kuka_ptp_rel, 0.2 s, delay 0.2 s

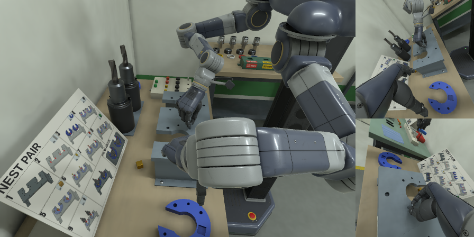R joints -1 70 -95 101 39 -68 59, 342 163 158, 0 0 -100, 64 77 0, 0, tips 15 35 124, 16 56 125, 6 45 64, -10 41 58, -22 41 52. L joints 90 75 -63 75 107 -108 -79, 351 481 285, 0 0 -100, -34 94 0, 96, tips 15 12 123, 21 -106 124, 4 -106 125, -13 -107 122, -28 -104 102. Torso joints 623. Base. Camera 379 738 656, 1 -77 -64, -100 -5 3

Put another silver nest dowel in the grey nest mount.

R: PTP_REL {A1 0.02, A2 -0.81, A3 -0.62, A4 -0.60, A5 -0.91, A6 0.71, A7 0.05}
R: GRIP(0.0)
